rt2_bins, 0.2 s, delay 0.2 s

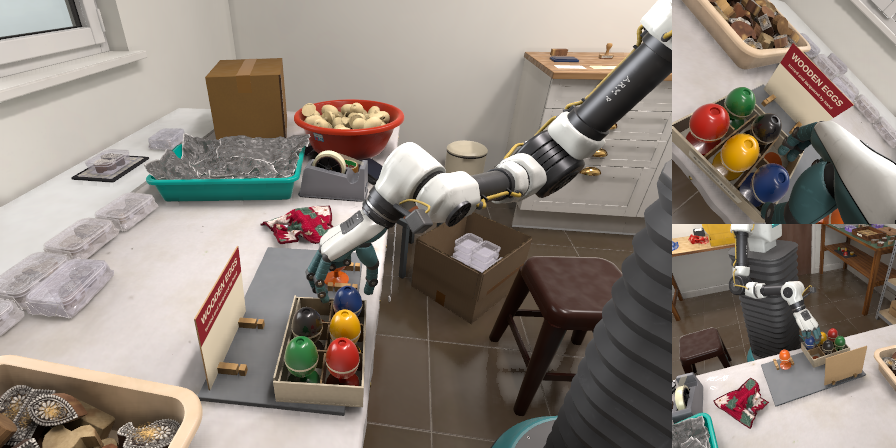R 452 -412 102, 1 3 -100, 89 -47 -1, 59, tips 15 9 124, 24 83 125, 7 84 125, -10 40 59, -22 40 54. Base. Camera 759 5 546, -49 -70 -52, -81 58 -2

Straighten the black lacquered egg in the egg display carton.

0 139 129 131 135 121 91 100 128 128 128 128 128 128 128 128 128 128 128 129 128 128 128 128 128 128
